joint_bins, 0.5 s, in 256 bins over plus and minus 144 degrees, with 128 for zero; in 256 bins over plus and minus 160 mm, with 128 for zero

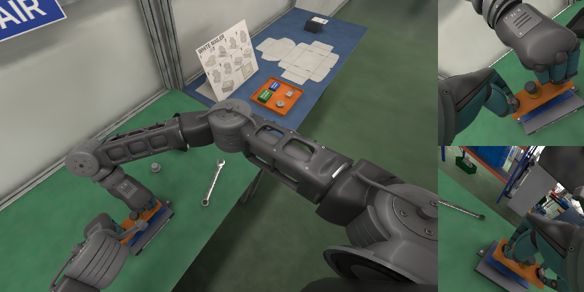R joints 79 13 -91 66 111 -107 -129, 484 -54 120, -1 1 -100, -100 -7 1, 5, tips 17 33 124, 16 59 125, 7 45 63, -10 43 56. L joints 63 35 -80 118 31 -89 80, 485 55 120, 1 1 -100, -100 -1 -1, 5, tips 14 -33 124, 17 -59 125, 7 -45 62, -10 -43 56. Torso joints 400. Base. Camera 204 -55 702, 35 -43 -83, -78 -63 0

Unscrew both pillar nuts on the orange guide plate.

126 137 132 136 132 143 154 20 129 117 131 127 138 131 128 128 128 128 128 128 131 136 127 127 142 152 95 28 125 141 131 127 115 132 128 128 128 128 128 128 128 128 128 128
